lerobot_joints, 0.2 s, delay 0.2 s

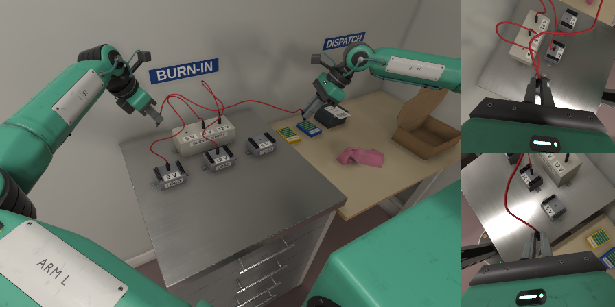R joints 102 62 -95 107 -73 66 -21, 593 -251 205, 21 45 -87, 90 -43 -1, 10. L joints 100 38 -93 73 -64 73 -42, 736 186 232, 13 -48 -87, -97 -25 0, 10. Torso joints 673. Base. Camera 90 299 648, 66 -36 -66, -47 -88 2
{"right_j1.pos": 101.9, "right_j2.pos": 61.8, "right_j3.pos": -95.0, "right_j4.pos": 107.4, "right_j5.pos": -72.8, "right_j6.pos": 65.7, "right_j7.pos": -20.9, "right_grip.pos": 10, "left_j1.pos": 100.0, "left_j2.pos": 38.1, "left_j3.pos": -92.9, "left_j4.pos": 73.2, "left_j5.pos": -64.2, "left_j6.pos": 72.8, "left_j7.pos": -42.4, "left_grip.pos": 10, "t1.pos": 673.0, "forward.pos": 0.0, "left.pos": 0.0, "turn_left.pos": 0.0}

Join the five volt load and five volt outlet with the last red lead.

{"right_j1.pos": 86.7, "right_j2.pos": 63.3, "right_j3.pos": -94.4, "right_j4.pos": 105.4, "right_j5.pos": -75.8, "right_j6.pos": 37.5, "right_j7.pos": -24.3, "right_grip.pos": 0, "left_j1.pos": 85.3, "left_j2.pos": 32.3, "left_j3.pos": -84.1, "left_j4.pos": 56.9, "left_j5.pos": -56.7, "left_j6.pos": 59.7, "left_j7.pos": -57.9, "left_grip.pos": 0, "t1.pos": 672.9, "forward.pos": 0.1, "left.pos": 0.0, "turn_left.pos": 0.0}
